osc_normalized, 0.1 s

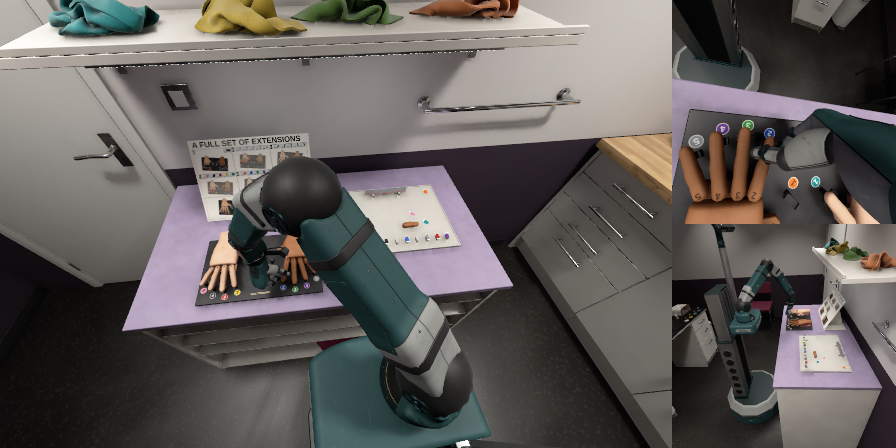R 419 288 46, 46 -38 -80, -64 48 -60, 0, tips 47 34 123, 21 47 121, 6 40 64. Base. Head -9 52. Camera 14 161 781, 61 -9 -78, -15 -99 0

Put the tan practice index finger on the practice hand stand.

[0.009, -0.001, -0.001, 0.000, 0.000, 0.000, 1.00, 0.000, 0.000, 0.000, 0.000, 0.000, 0.000, 0.000, 0.000, 0.000, 0.000, 0.000, 0.000, 0.000, 0.000]
